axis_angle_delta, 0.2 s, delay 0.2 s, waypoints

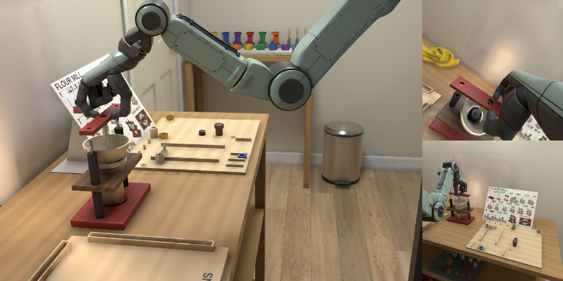R 476 565 227, -2 3 -100, 77 64 0, 14, tips 22 33 129, 23 78 131, 8 54 75, -14 52 67. Base. Camera -524 1048 582, 73 -58 -36, -63 -77 -3

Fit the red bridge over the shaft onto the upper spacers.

position: 0.0 0.0 -0.9; rotation: -0.77 -0.63 0.13 0.9; gripper: 0.0; thumb: 0.1 1.9 -0.8; index: 0.4 -2.0 -1.1; middle: 0.0 -0.1 0.1; ring: 0.0 -0.1 0.0
base: 0.0 0.0 0.0
